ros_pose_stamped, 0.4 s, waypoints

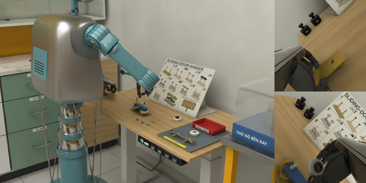R 434 -105 108, 0 0 -100, 99 15 0, 40, tips 15 16 125, 21 72 126, 4 70 125. L 406 231 18, 0 -1 -100, -100 1 0, 17, tips 17 -25 106, 17 -68 108, 6 -45 63. Base. Camera -779 -1623 749, 58 76 -31, 79 -61 0
right_pose: {position: {x: 0.4338, y: -0.1049, z: 0.1077}, orientation: {x: 0.653, y: 0.757, z: 0.000, w: 0.000}}
right_gripper: {position: 0.0401}
right_thumb: {thumb_x: 0.0145, thumb_y: 0.0160, thumb_z: 0.1246}
right_index: {index_x: 0.0211, index_y: 0.0718, index_z: 0.1255}
right_middle: {middle_x: 0.0037, middle_y: 0.0704, middle_z: 0.1254}
left_pose: {position: {x: 0.4064, y: 0.2307, z: 0.0175}, orientation: {x: 0.702, y: -0.712, z: 0.002, w: 0.003}}
left_gripper: {position: 0.0167}
left_thumb: {thumb_x: 0.0168, thumb_y: -0.0246, thumb_z: 0.1063}
left_index: {index_x: 0.0173, index_y: -0.0679, index_z: 0.1081}
left_middle: {middle_x: 0.0064, middle_y: -0.0448, middle_z: 0.0630}
base: {forward: 0.0000, left: 0.0000, turn_left: 0.000}

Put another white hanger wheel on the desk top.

right_pose: {position: {x: 0.4692, y: -0.1866, z: 0.1079}, orientation: {x: 0.653, y: 0.757, z: 0.001, w: 0.000}}
right_gripper: {position: 0.0253}
right_thumb: {thumb_x: 0.0158, thumb_y: 0.0333, thumb_z: 0.1221}
right_index: {index_x: 0.0206, index_y: 0.0593, index_z: 0.1226}
right_middle: {middle_x: 0.0041, middle_y: 0.0657, middle_z: 0.1237}
left_pose: {position: {x: 0.4064, y: 0.2308, z: 0.0180}, orientation: {x: 0.702, y: -0.712, z: 0.002, w: 0.003}}
left_gripper: {position: 0.0017}
left_thumb: {thumb_x: 0.0164, thumb_y: -0.0303, thumb_z: 0.1036}
left_index: {index_x: 0.0192, index_y: -0.0586, index_z: 0.1041}
left_middle: {middle_x: 0.0064, middle_y: -0.0443, middle_z: 0.0636}
base: {forward: -0.0002, left: 0.0000, turn_left: 0.000}
